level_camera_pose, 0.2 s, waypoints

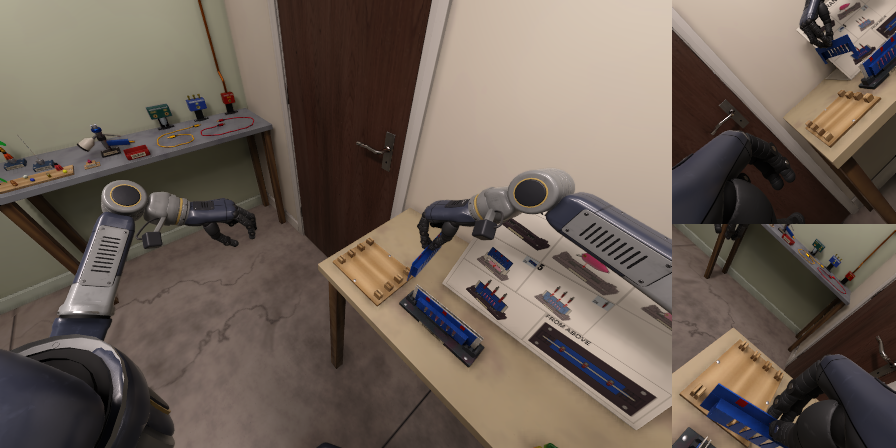R 216 427 400, -4 100 3, -70 -5 71, 0, tips 15 41 125, 23 53 126, 6 54 126, -10 43 55, -22 42 51. L -233 450 443, 31 94 14, -85 34 -40, 30, tips 15 -24 124, 24 -69 125, 6 -70 125, -10 -40 66, -21 -39 60. Base. Camera 613, 0 67 74, 100 0 0
R554607350496600503430495571000t500500500i500500500m500500500r500500500l500500500 L442613361531594514415534460030t500500500i500500500m500500500r500500500l500500500 B500500500

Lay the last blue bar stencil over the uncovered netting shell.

R556607346495600502413494549000t501509497i499494498m500495498l501499500 Lr500499499l501500500
